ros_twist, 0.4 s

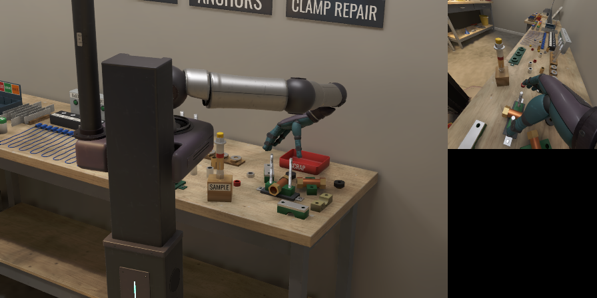R 495 -199 151, -46 12 -88, 23 97 0, 96, tips 15 -13 123, 21 106 124, 4 106 125, -12 107 122, -27 101 104. Base. Camera -1503 -717 969, 88 31 -37, 34 -94 0

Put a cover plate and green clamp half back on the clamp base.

twist: {linear: {x: 0.112, y: 0.072, z: -0.041}, angular: {x: 0.01, y: 0.03, z: -0.85}}
gripper: {position: 0.096}
thumb: {thumb_x: 0.000, thumb_y: 0.000, thumb_z: 0.000}
index: {index_x: 0.000, index_y: 0.000, index_z: 0.000}
middle: {middle_x: 0.000, middle_y: 0.000, middle_z: 0.000}
ring: {ring_x: 0.000, ring_y: 0.000, ring_z: 0.000}
little: {little_x: 0.000, little_y: 0.000, little_z: 0.000}
cmd_vel: {linear: {x: 0.000, y: 0.000}, angular: {z: 0.000}}
